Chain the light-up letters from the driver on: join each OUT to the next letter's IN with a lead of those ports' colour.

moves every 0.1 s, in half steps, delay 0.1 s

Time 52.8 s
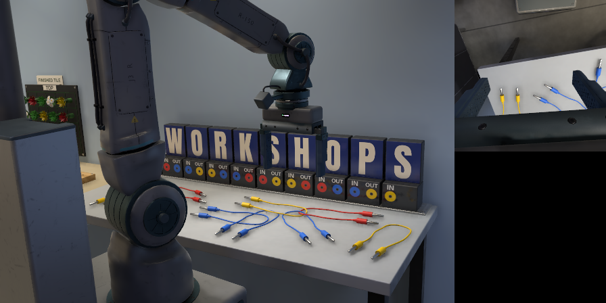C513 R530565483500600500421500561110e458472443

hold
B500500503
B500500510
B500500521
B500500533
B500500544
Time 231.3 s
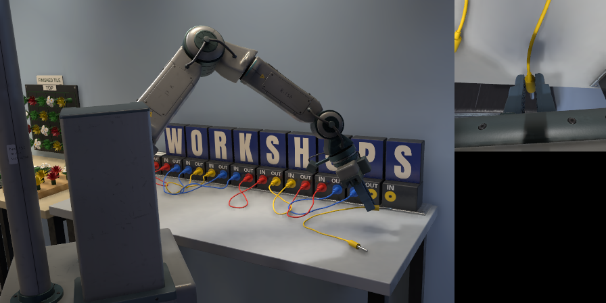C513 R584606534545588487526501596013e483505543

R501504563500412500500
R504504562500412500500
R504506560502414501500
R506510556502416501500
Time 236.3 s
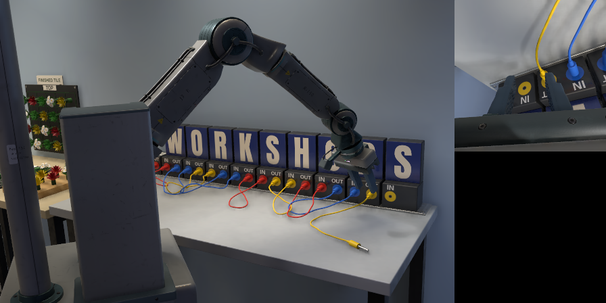C513 R587602558540588524449500586038e498500515

R466500424499584502500
R466504424499584502500
R464508423499586502500
R462510422497586501500
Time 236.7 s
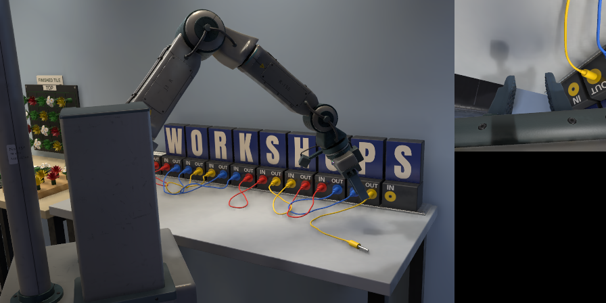C513 R580602543546589499504499600038e484496531

R459510424497584501500
R459510425497584501500
R460510428497582501500
R463510436497574501500
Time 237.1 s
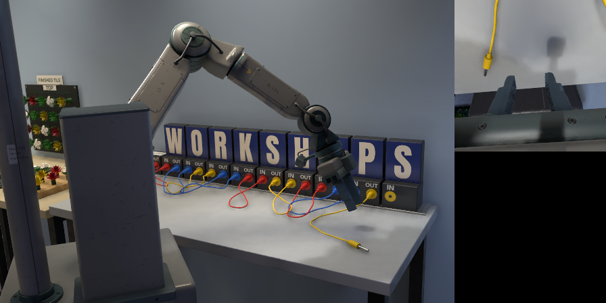C513 R572603528538588473559499581038e475503547

R468510446497562501500
R474508457499544502500
R481506471500530500500
R490502483
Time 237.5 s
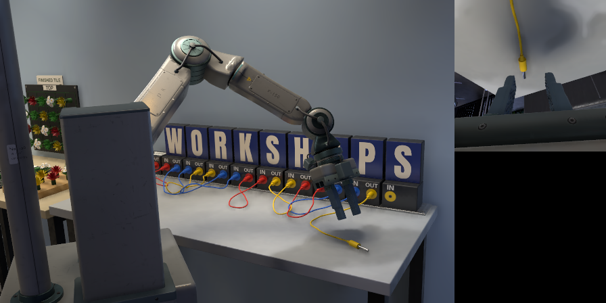C513 R566604518525588460585500552038e475511555

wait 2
R500500500
hold
R502510494
R506528485
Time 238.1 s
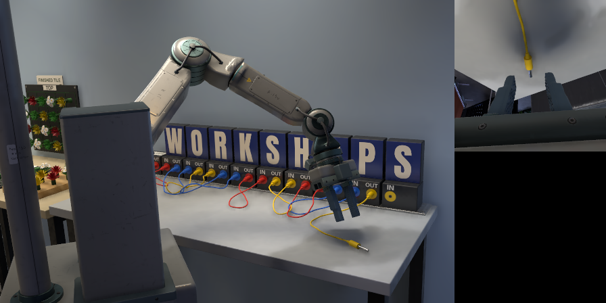C513 R565604516523588459587500549038e475511555

R510548476
R511560477
R507558481
R504546491
